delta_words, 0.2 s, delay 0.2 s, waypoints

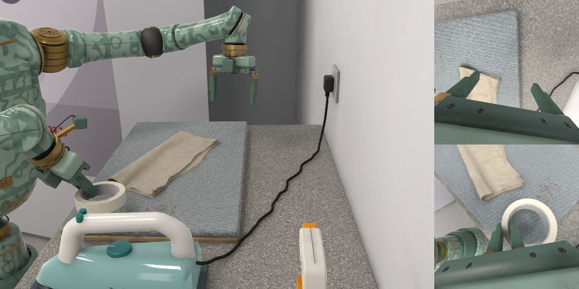R -285 447 908, 35 82 45, 78 1 -63, 15. L 31 387 1337, -6 99 -13, 91 0 -41, 110. Camera 527, -1 37 93, 100 4 0

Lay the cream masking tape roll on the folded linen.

R right 5 up 9 away 12 tipnear 1 ccw 1 close 5 L right 0 tipaway 0
